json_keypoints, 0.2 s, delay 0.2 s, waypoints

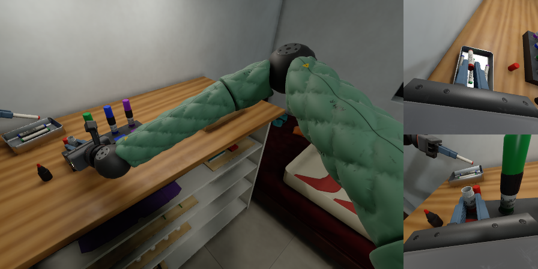R 607 399 57, 52 83 -17, 85 -53 0, 20. L 710 659 111, 66 -48 -57, -59 -81 0, 12. Base. Camera 147 6 437, 81 -1 -59, -1 -100 1
{"right": {"points": [544.4, 299.2, 77.6, 590.2, 410.0, 57.0, 624.4, 388.5, 57.0]}, "left": {"points": [629.9, 716.4, 179.3, 700.1, 645.5, 110.7, 719.1, 671.8, 110.6]}, "base": [0.0, 0.0, 0.000]}

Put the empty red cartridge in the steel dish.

{"right": {"points": [543.1, 299.8, 77.9, 598.4, 404.9, 57.5, 615.6, 393.8, 57.5]}, "left": {"points": [630.1, 715.7, 141.9, 703.4, 649.8, 72.7, 715.2, 666.0, 72.6]}}
